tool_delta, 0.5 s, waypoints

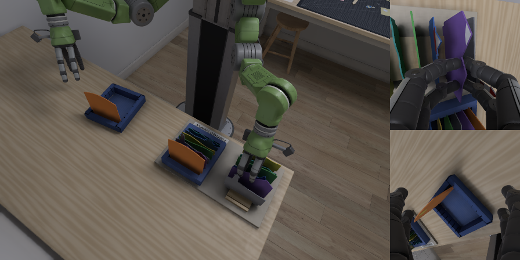R -391 595 637, 12 89 -45, -27 46 84, 126, tips 19 -74 147, 18 74 147, -18 74 147, -18 -74 147. L 204 651 297, -9 91 -39, -54 -38 -75, 0, tips 19 17 147, 18 1 142, -18 0 142, -18 17 147. Base. Camera 1574, 5 82 56, 100 -6 0

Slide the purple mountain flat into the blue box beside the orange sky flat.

R500500500t500500500i500500500m500500500r500499500 L500500500t500497500i500508495m500505496r500498500 B500500500
